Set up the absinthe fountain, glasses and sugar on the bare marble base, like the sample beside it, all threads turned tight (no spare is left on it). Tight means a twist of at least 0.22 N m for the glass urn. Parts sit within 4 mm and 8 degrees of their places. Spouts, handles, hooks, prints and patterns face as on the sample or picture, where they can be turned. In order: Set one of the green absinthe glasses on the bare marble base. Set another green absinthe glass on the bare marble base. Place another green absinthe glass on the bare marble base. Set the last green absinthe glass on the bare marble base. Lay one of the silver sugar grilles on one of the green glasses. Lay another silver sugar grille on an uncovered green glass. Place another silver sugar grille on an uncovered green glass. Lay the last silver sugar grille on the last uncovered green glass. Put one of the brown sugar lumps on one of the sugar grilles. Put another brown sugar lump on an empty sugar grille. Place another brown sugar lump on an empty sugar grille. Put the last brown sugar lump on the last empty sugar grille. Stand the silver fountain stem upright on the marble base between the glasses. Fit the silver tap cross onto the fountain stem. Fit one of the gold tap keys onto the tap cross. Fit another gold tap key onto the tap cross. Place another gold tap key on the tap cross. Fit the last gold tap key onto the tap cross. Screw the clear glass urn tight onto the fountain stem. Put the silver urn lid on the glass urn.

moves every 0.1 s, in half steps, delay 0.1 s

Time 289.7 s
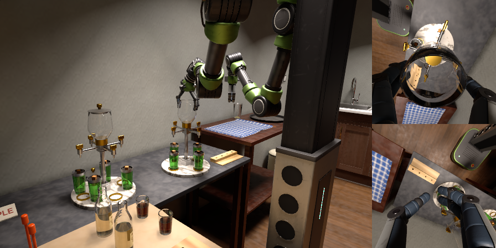C513 R568552623500600500484500401015t500484645i512516647m488515647e596548544 L503561605499600501414499552091t500554645i512446647m488446647e525523510

L502498496500528500500i500532498
L500498496500532500500
L500498496500528500500
hold
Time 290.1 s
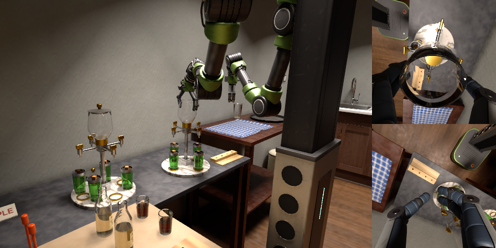C513 R568552623500600500484500401015t500484645i512516647m488515647e596548544 L503561604499600500423499563090t500554645i512446647m488446647e524525509

hold
hold
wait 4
L499500493
hold
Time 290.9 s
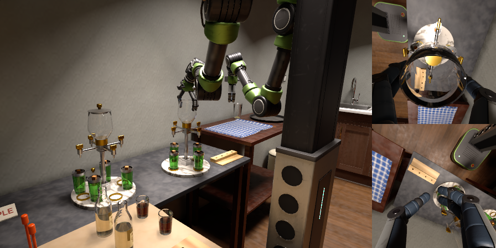C513 R568552623500600500484500401015t500484645i512516647m488515647e596548544 L503561604500600500426499567090t500553645i512446647m488446647e524525508

hold
hold
L500500496500510500500
L500500496500522500500
L500500496500530500500
